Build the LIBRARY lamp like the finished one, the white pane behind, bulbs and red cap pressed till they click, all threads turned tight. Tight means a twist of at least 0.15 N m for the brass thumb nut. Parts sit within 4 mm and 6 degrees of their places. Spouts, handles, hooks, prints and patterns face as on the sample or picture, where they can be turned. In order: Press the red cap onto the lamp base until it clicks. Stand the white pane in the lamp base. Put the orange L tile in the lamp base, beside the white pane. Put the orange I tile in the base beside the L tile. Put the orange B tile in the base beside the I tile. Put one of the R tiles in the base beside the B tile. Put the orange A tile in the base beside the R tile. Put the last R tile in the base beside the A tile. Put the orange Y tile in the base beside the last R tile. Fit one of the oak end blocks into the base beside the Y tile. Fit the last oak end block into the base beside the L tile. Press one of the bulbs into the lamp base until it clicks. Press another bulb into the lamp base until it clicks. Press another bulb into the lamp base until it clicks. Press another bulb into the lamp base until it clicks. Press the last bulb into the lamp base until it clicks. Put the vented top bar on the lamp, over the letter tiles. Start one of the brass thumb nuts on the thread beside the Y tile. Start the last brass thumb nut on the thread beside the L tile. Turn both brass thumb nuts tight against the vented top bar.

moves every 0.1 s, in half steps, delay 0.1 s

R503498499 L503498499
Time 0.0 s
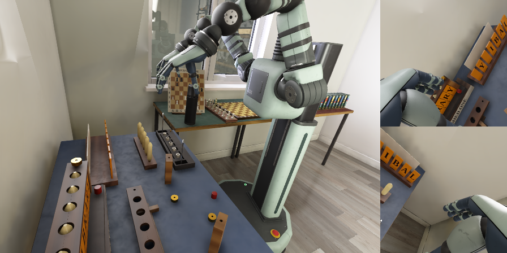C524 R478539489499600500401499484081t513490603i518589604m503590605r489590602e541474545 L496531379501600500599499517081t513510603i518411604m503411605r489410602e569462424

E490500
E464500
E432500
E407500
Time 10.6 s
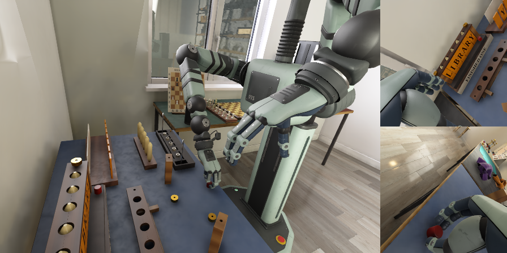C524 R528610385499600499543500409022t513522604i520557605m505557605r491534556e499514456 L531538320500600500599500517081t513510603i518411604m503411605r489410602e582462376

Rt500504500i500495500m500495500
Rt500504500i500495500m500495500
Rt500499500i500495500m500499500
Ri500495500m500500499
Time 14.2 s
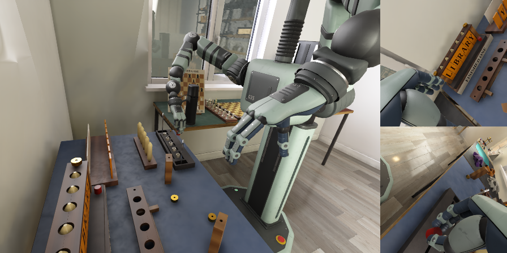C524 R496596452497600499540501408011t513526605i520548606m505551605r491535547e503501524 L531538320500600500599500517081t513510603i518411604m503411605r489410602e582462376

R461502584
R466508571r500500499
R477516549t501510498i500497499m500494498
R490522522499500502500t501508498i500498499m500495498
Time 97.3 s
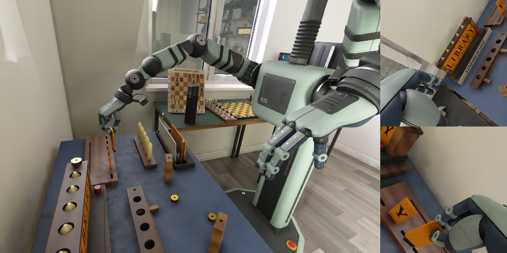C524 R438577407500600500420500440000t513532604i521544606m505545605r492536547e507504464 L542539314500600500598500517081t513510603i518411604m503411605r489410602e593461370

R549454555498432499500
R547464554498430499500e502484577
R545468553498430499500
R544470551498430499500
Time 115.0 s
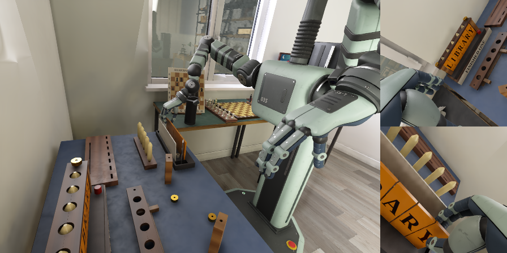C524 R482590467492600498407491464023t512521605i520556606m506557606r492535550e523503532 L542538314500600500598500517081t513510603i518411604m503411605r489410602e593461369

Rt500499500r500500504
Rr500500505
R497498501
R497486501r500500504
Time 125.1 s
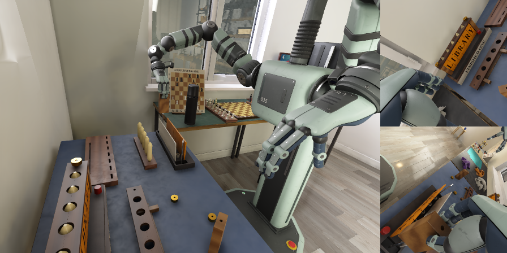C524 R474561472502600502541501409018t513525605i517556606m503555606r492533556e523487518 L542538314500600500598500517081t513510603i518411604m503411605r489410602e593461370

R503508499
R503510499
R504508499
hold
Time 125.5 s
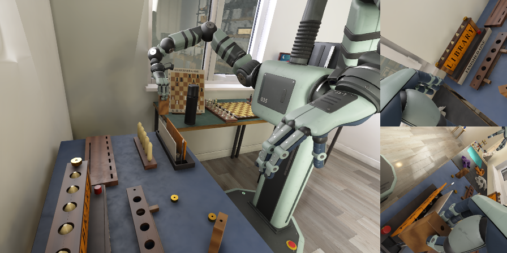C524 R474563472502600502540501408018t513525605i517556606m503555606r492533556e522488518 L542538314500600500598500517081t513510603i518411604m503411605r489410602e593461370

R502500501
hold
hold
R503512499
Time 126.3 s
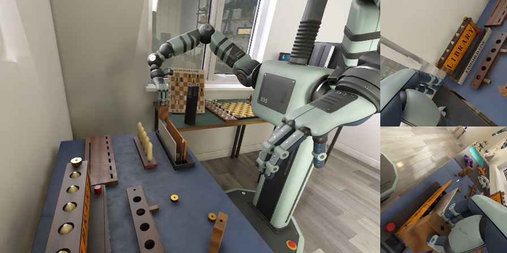C524 R474569472502600502541501409018t513525605i517556606m503555606r492533556e520491518 L542538314500600500598500517081t513510603i518411604m503411605r489410602e593461370

R502548501
R502546501
R503542499
R503532499
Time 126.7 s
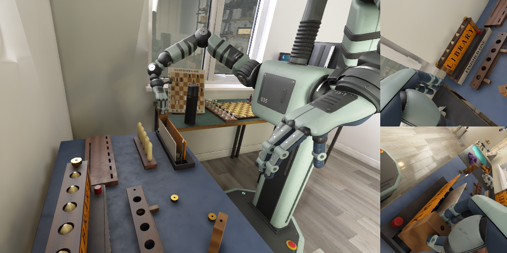C524 R474581472503600502542501409018t513525605i517556606m503555606r492533556e516496517 L542538314500600500598500517081t513510603i518411604m503411605r489410602e593461370

R502522501
R502510501
hold
hold
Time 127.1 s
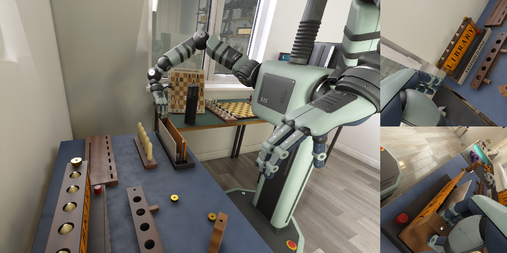C524 R474586472503600502542501409018t513525605i517556606m503555606r492533556e514498516 L542538314500600500598500517081t513510603i518411604m503411605r489410602e593461370

R503500499500502500500
R502502501
R504508501
R502510501
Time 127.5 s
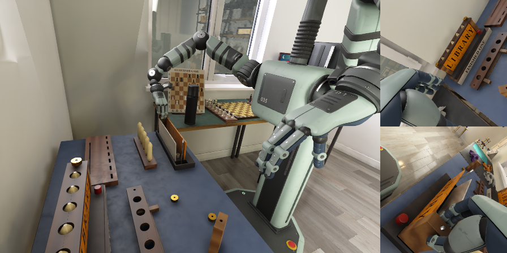C524 R474587472503600502541501409018t513525605i517556606m503555606r492533556e514499517 L542538314500600500598500517081t513510603i518411604m503411605r489410602e593461370

R503506499
hold
hold
hold
R502506501
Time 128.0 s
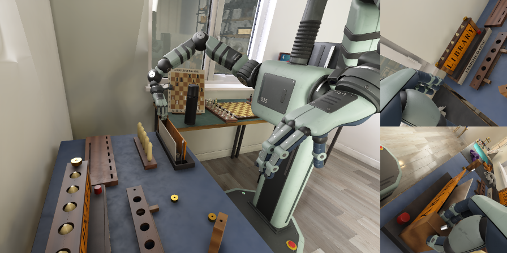C524 R474588472503600502541501409018t513525605i517556606m503555606r492533556e514500516 L542538314500600500598500517081t513510603i518411604m503411605r489410602e593461370

R502514501
R502512501500502500500
hold
hold
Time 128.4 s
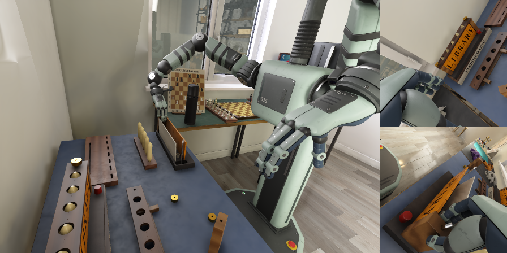C524 R474590472503600502540501409018t513525605i517556606m503555606r492533556e513501516 L542538314500600500598500517081t513510603i518411604m503411605r489410602e593461370

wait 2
Li501500500r500507501
Lm501500500r500532497
Li502500500m502500500r501553476
Lr502546460
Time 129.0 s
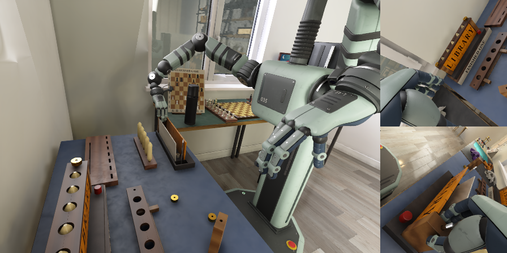C524 R474591472503600502540501408018t513525605i517556606m503555606r492533556e513501516 L542538314500600500598500517081t513510603i518411604m503411605r489415603e593461370

Lr501522459
hold
Lr501499491
Lr500500497
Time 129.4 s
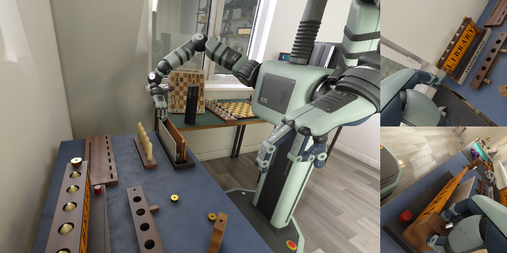C524 R474591472503600502540501408018t513525605i517556606m503555606r492533556e513501516 L542538314500600500598500517081t513510603i520411604m505411605r491467561e593461370

Rt499501500i500498500m500498500 L499508504500502500500t500497501i500506501m500503500
Rt500501500i500499500m500499500 L492522512500506500500t500493501i500510501m500507500r500500499
Rt500499500i500501500m500501500 L482544521500514500500t500490501i500511501m500510500
L473564531500524500500t500489500i500510500m500511500
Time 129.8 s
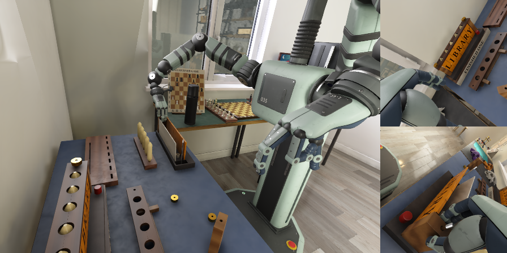C524 R474590472503600502540501408019t513524605i517556606m503555606r492533556e513501516 L541541315500600500599500515080t513508604i520417605m505414605r491466556e592462369

Ri500502500m500501500 L466580537500532500500t500490500i500510500m500511500
Rt500499500m500502500 L465588541500538500500t500490500i500510500m500511500
Rt500495500i499505500m500505500 L465592541500540500500t500489500i500509500m500511500
Rt500493499i501506499m501507499 L468594538499540502500t500494500i500504500m500505500
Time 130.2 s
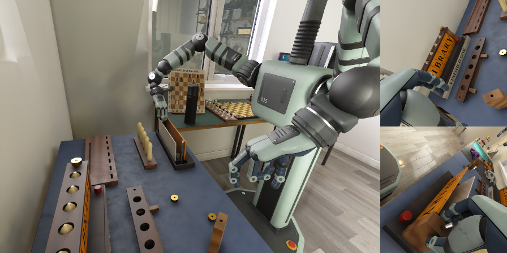C524 R474590472503600502540501408022t513523605i518558606m503557606r492533556e513501516 L534557323501600500600499493053t513494605i520430606m505428605r492466556e583468363

Ri502504499m502504499 L475594531499538502500t500496500i500503500m500505500
L480592523500534500500t500497500i500502500
Rt500499500i501500500 L489580513500524500500t500497500i500503500
L497558508500512500500t501484497i499509498m500508498r500500498
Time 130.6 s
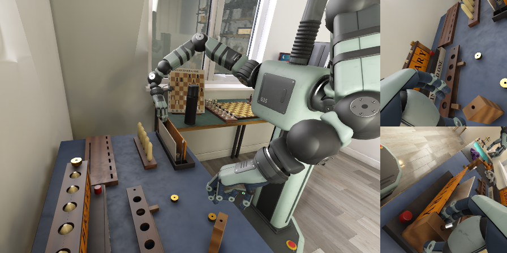C524 R474590472503600502540501408033t513517605i519562606m504563605r492533556e513501516 L528575330500600500595500468041t513488605i520435606m505434605r492466556e573481354

R502490501i501499500 L501532503500504500500t500498500i500500499m500501500r500501500
R502476501m501500500 L502512501i500498500r500500501
R502456501500506500500e514486513 Lr500500501
R500434500500520500500
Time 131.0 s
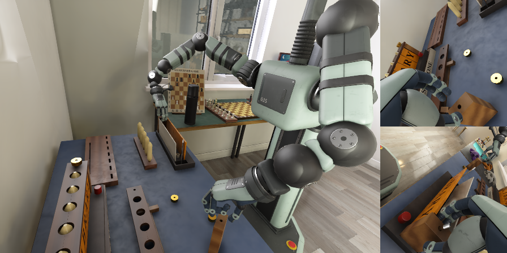C524 R474588472503600502540501408033t513516605i520562606m505562605r492533556e514500517 L527586331501600500591499460031t513482604i519438605m505438605r492467555e570487351

R496418499499540502500
R494414500499560502500 Lt500501500
R493416502499570502500
R493420502500572500500
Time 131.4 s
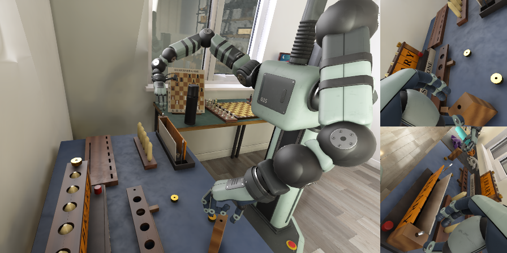C524 R473572472502600501513500401033t513516605i520562606m506562605r492533556e523495526 L527586331501600500591499460035t513484605i520437605m505437605r492466556e570487351

R492424499502572501500e546494539
R492426499502572501500e537496529
R492422499501572503500e524506523
R491420501501568503500e511506512
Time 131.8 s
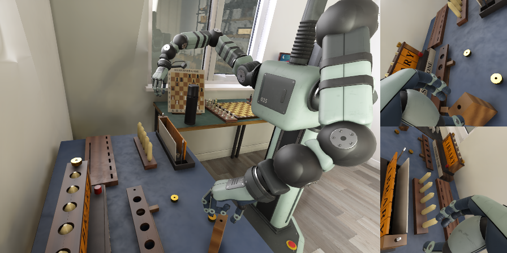C524 R471556473501600500460500409033t513516605i520562606m506562605r492533556e534494536 L527586331501600500591499460035t513485604i519437605m505437605r492466556e570487351

R490428503502556501500e503494499
R493444502502540501500e500482487
R498464499500522500500
R501484498500508500500
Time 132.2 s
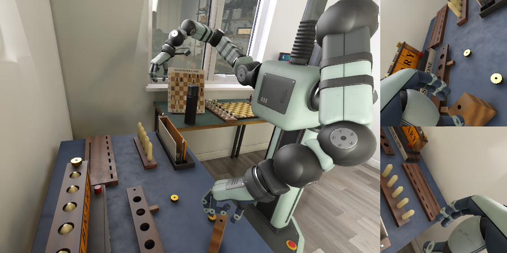C524 R468541473500600500426500433033t513516605i520562606m506562605r492533556e536493537 L527586331501600500592499460035t513485604i520437605m505437605r492466556e570487351

R502496501
hold
hold
hold
L503500499
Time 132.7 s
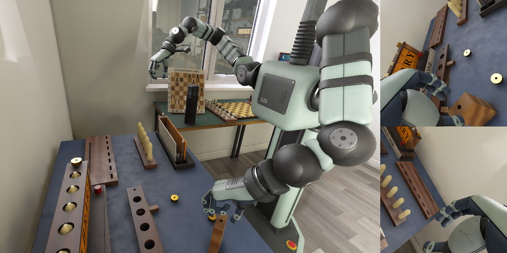C524 R468539473500600500423500436033t513516605i520562606m506562605r492533556e536492536 L527586331501600500591499460035t513485604i519437605m505437605r492466556e570487351

L503500497
L503500497
hold
hold
L502512501499502502500
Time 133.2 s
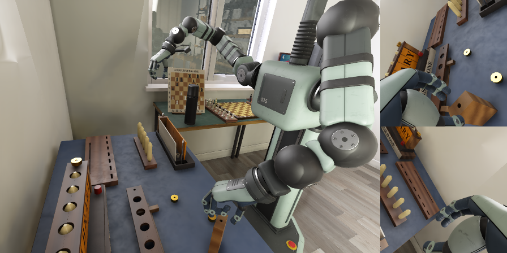C524 R468539473500600500423500436033t513516605i520562606m506562605r492533556e536492536 L527586330501600500592499460035t513485604i520437605m505437605r492466556e570487351

L502524501
L500530500
L500530500
L502524501
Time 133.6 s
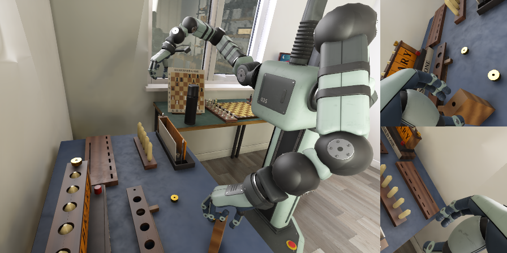C524 R468539473500600500423500436033t513516605i520562606m506562605r492533556e536492536 L527590331500600500591500459035t513485604i519437605m505437605r492466556e569490349

L503518499
L503508499
hold
L502500501
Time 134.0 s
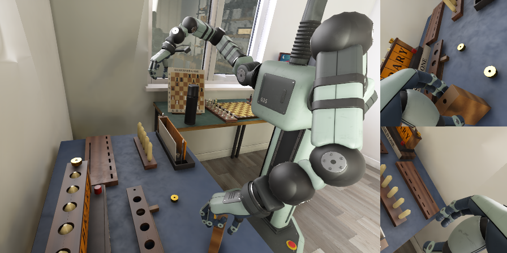C524 R468539473500600500423500436033t513516605i520562606m506562605r492533556e536492536 L527595330500600500591500459035t513485604i519437605m505437605r492466556e568493348

hold
Lt501493500i498503500m498504500
Li499503501m498503501
Lt501492501m498503501
Lt501492500i500503501m499503501
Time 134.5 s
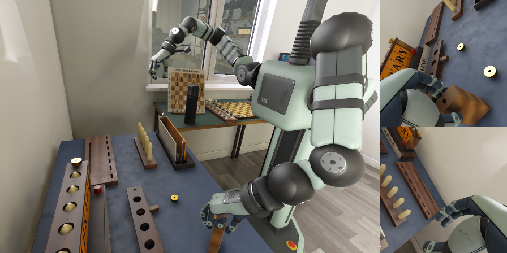C524 R468539473500600500423500436033t513516605i520562606m506562605r492533556e536492536 L527595331500600500591500459027t513479605i518439606m503440606r492466556e568493348

Lt500495500i500503500m500504500
Li500504500m500504500
Lt500497499i500505499m501505499
Lt500496499m501505499
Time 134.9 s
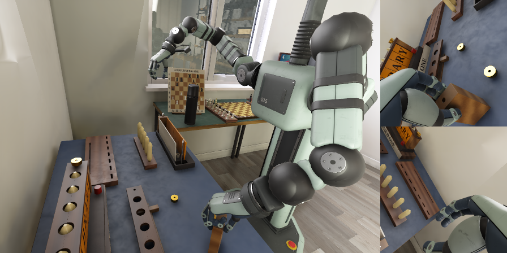C524 R468539473500600500423500436033t513516605i520562606m506562605r492533556e536492536 L527595331500600500591500459020t514475605i518443606m503443607r492466556e568493348

Lt499495499i499505499
Lt499493499
Lt499492498
Lt499491498
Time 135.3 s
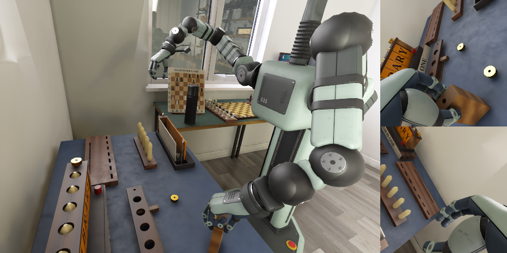C524 R468539473500600500423500436033t513516605i520562606m506562605r492533556e536492536 L527595331500600500591500459018t513475605i518444606m504445606r492466556e568493348

hold
L502498501
L502490501
L502482501
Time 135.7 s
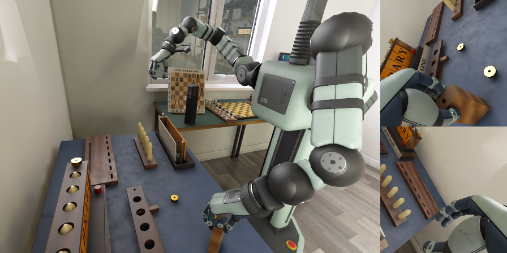C524 R468539473500600500423500436033t513516605i520562606m506562605r492533556e536492536 L527595331500600500591500459018t513475605i518444606m504444607r492466556e568493348

L503480499
L503480499
hold
hold
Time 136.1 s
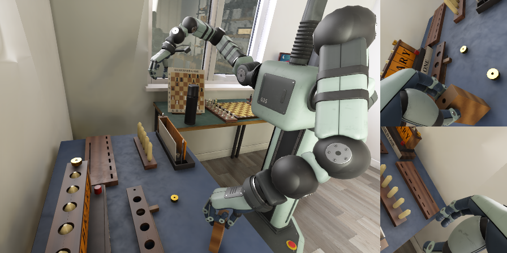C524 R468539473500600500423500436033t513516605i520562606m506562605r492533556e536492536 L527591330500600500591500459018t513475605i518444606m504444607r492466556e569490349

L502498501
L502498501
L501498503500502500500
L497492516500504500500
L491484533500506500500
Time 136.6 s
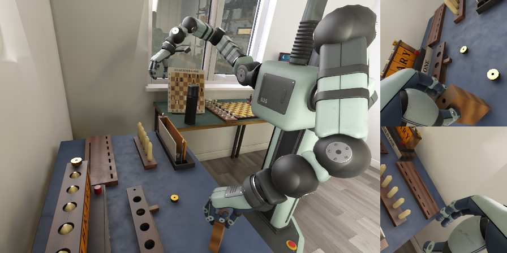C524 R468539473500600500423500436033t513516605i520562606m506562605r492533556e536492536 L527591331500600500591500459018t513475605i518444606m504444607r492466556e569490349

L484474554500510500500
L479466573500516500500e484476554
L476460585502522501500e484474560
L474458590502524501500
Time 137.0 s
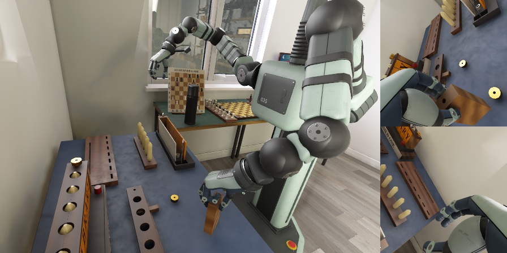C524 R468539473500600500423500436033t513516605i520562606m506562605r492533556e536492536 L524586341500600500587500451018t513475605i518444606m504444607r492466556e567486357

L472458590500526500500
L474458590500528500500
L474458590502528501500
L474458590501530503500e505482542
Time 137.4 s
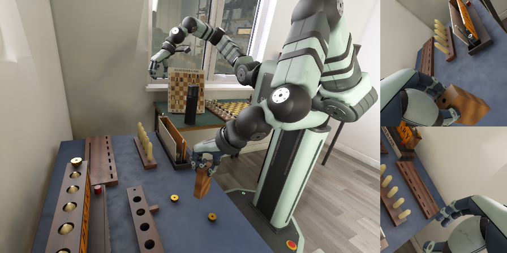C524 R468539473500600500423500436033t513516605i520562606m506562605r492533556e536492536 L518577361500600500576500435018t513475605i518444606m504444607r492466556e565480371

L474458588499530502500e513482530
L474458588500528500500e515482518
L474458588502526501500e514484509
L472458590501526503500e507490511
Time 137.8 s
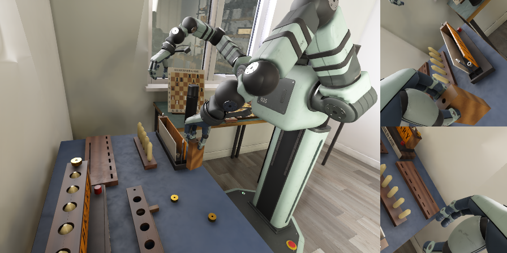C524 R468539473500600500423500436033t513516605i520562606m506562605r492533556e536492536 L512569380500600500561500420018t513475605i518444606m504444607r492466556e568476378

L474462590501524503500e500498519
L474466588500522500500e496502513
L477476579500518500500e490508509
L483488564502512501500e488512504
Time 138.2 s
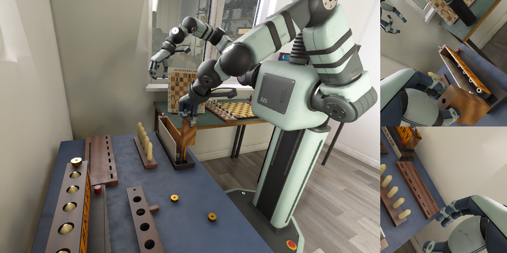C524 R468539473500600500423500436033t513516605i520562606m506562605r492533556e536492536 L505561400500600500545500411018t513475605i518444606m504444607r492466556e569474382

L492506537502506501500e488512498
L499516510e488512492
L503514499e492508493
L503506499499500502500e495506496
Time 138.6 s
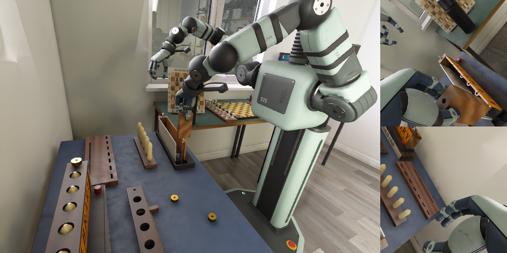C524 R468539473500600500423500436033t513516605i520562606m506562605r492533556e536492536 L503562409500600501540501408018t513475605i518444606m504444607r492466556e567476382

hold
hold
hold
hold
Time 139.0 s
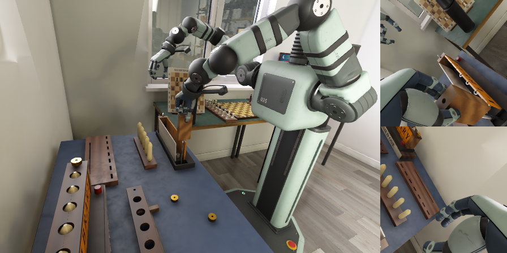C524 R468539473500600500423500436033t513516605i520562606m506562605r492533556e536492536 L503563409499600500539501408018t513475605i518444606m504444607r492466556e566476382

L503500497
L503504499501500498500
L503508499
L503510499
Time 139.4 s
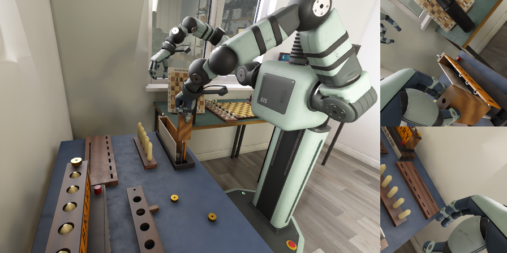C524 R468539473500600500423500436033t513516605i520562606m506562605r492533556e536492536 L503563409500600500540500408018t513475605i518444606m504444607r492466556e566477381

L503510499
L503510499
hold
hold
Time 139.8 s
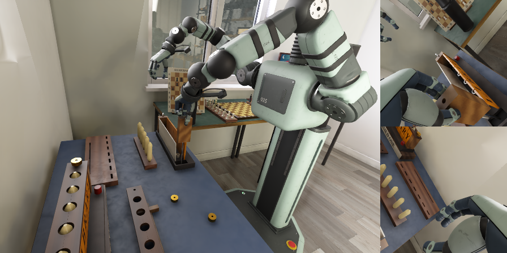C524 R468539473500600500423500436033t513516605i520562606m506562605r492533556e536492536 L503566409500600501539501408018t513475605i518444606m504444607r492466556e565478381

hold
L504514501
L502530501e486516491
L503542499e483522482
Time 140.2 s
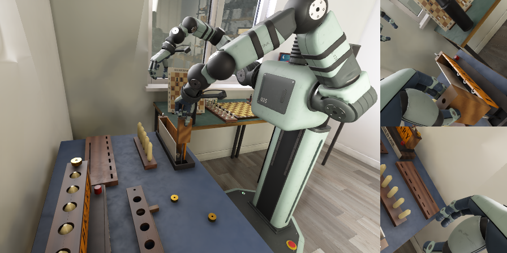C524 R468539473500600500423500436033t513516605i520562606m506562605r492533556e536492536 L503567409500600501539500408018t513475605i518444606m504444607r492466556e564479381

L503546499
L503548499
L502548501
L502546501e480530489
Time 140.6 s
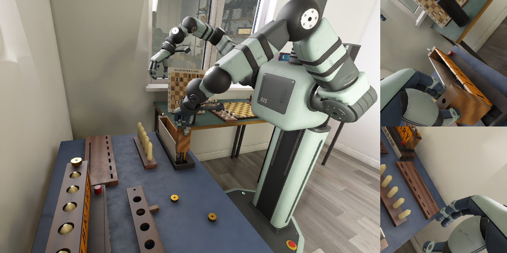C524 R468539473500600500423500436033t513516605i520562606m506562605r492533556e536492536 L503576409501600501539501408018t513475605i518444606m504444607r492466556e561484379

L503542499e484528480
L503532499e486522485
L502522501
L504510501
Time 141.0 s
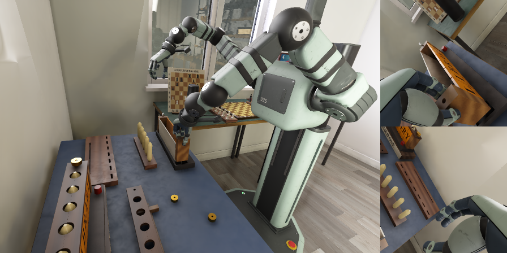C524 R468539473500600500423500436033t513516605i520562606m506562605r492533556e536492536 L503586409500600501539501408018t513475605i518444606m504444607r492466556e557489376

L504502499
L503498499
hold
hold
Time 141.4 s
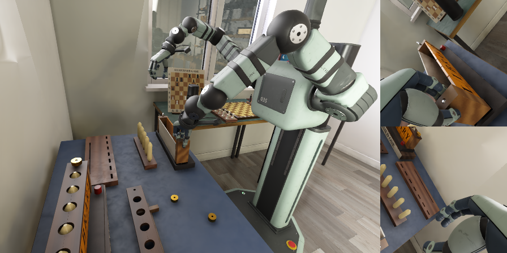C524 R468539473500600500423500436033t513516605i520562606m506562605r492533556e536492536 L503588409500600501539501408018t513475605i518444606m504444607r492466556e556490376

L503500499
L503504499
L503508499
L503510499
L503506499
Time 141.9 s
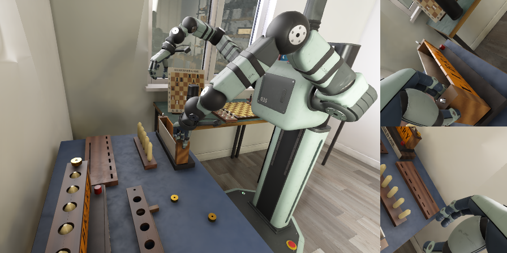C524 R468539473500600500423500436033t513516605i520562606m506562605r492533556e536492536 L503589409500600501539501408018t513475605i518444606m504444607r492466556e556491376

L503502499
hold
hold
L503506499
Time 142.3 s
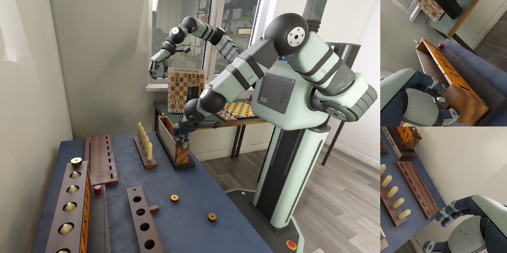C524 R468539473500600500423500436033t513516605i520562606m506562605r492533556e536492536 L503590409500600501539501408018t513475605i518444606m504444607r492466556e556491376

L502514501
L502510501
L503502499
hold
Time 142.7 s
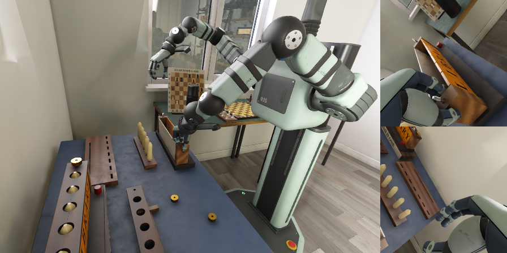C524 R468539473500600500423500436033t513516605i520562606m506562605r492533556e536492536 L503593409500600501539501408018t513475605i518444606m504444607r492466556e555493376

hold
R503480499500506500500 Lt499498499i500503499m500503499
R503462499500516500500e499486489 Lt500499500i500501500m500501500
R503442499500526500500e502476482 Lt500499500i500499500m500499500
R502432501502534501500e503466473 Lt501500500
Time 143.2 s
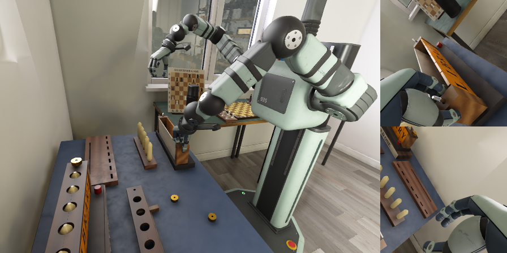C524 R468536473500600500420500440033t513516605i520562606m506562605r492533556e536490535 L503593409500600501539501408019t512476605i518444606m504444607r492466556e555493376

R503438499502528501500e501470473 Li500499500m500499500
R503456499500518500500e496484482 Lt500501500i500499500m500499500
R502478501500508500500e495494490 Lt500503500i499497500m500497500
R502492501 Lt500507499i500494499m500494499
